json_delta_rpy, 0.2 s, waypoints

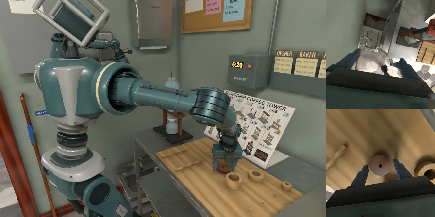R 345 -501 31, 17 12 -98, 58 -82 0, 71. L 511 226 348, 24 -19 -95, -40 -91 8, 110. Base. Camera -385 -722 566, 76 56 -33, 59 -81 -2

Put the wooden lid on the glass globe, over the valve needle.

{"right": {"position": {"x": 0.4, "y": 0.1, "z": -1.7}, "rotation": {"roll": 0.0, "pitch": -0.1, "yaw": 0.0}}, "left": {"position": {"x": -0.1, "y": 0.1, "z": 0.0}}, "base": {"forward": 0.1, "left": 0.1, "turn_left": 0.0}}
